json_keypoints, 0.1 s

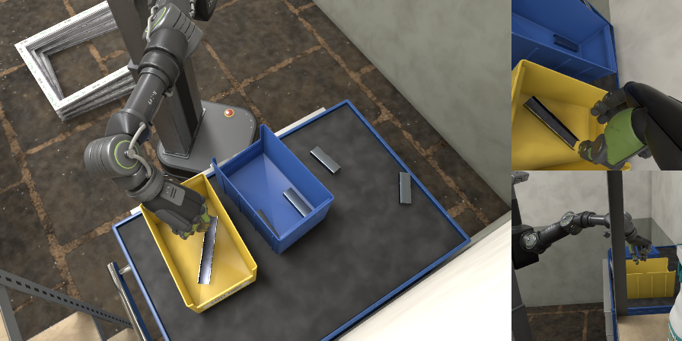R 270 -679 158, -7 -24 -97, 99 10 -10, 37, tips 16 25 113, 26 79 114, 10 78 115, -11 39 66, -24 37 61. Camera 473 -899 908, -12 43 -90, 97 24 -1
{"arm": {"points": [278.8, -649.7, 273.9, 241.8, -681.6, 160.7, 298.4, -676.2, 155.1], "thumb": [16.5, 24.9, 112.8], "index": [26.0, 79.0, 113.5], "middle": [9.7, 77.5, 114.6], "ring": [-11.4, 38.6, 65.7], "little": [-24.0, 37.4, 60.8]}}

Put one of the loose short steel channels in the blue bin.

{"arm": {"points": [278.5, -650.2, 274.3, 241.5, -682.0, 161.1, 297.9, -676.6, 155.4], "thumb": [16.3, 24.3, 112.8], "index": [25.9, 78.8, 113.5], "middle": [9.9, 77.2, 114.7], "ring": [-11.4, 38.6, 65.5], "little": [-23.7, 37.4, 60.7]}}
